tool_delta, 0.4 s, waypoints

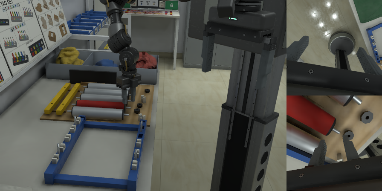R -48 611 1375, 0 100 0, 75 0 66, 38. L 178 200 591, 0 100 0, -68 0 73, 110. Base. Camera 691, 1 39 92, 100 -3 0

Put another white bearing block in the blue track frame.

R559644516500500530500 L500500500 B500500500
